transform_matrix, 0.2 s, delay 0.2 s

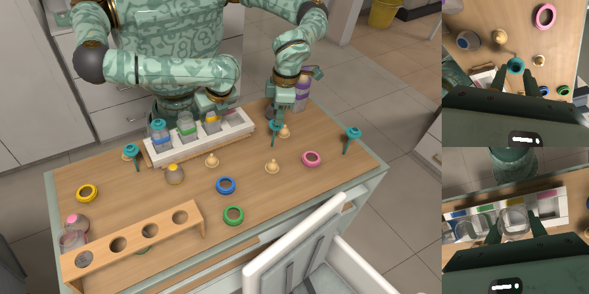R 445 -30 105, -35 0 -94, 0 100 0, 50. L 572 118 140, 1 -1 -100, 86 -51 1, 35. Base. Camera 1050 -308 725, -58 30 -76, 46 89 0
right matrix: -0.938 0.003 -0.347 0.445 0.003 1.000 0.002 -0.030 0.347 0.001 -0.938 0.105; gripper: 0.050
left matrix: 0.506 0.862 0.005 0.572 0.862 -0.506 -0.011 0.118 -0.007 0.010 -1.000 0.140; gripper: 0.035
base: 0.000 0.000 0.000

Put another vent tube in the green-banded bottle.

right matrix: -0.938 0.003 -0.345 0.446 0.002 1.000 0.003 -0.030 0.345 0.003 -0.938 0.090; gripper: 0.045
left matrix: 0.506 0.863 0.004 0.572 0.863 -0.505 -0.011 0.118 -0.008 0.009 -1.000 0.124
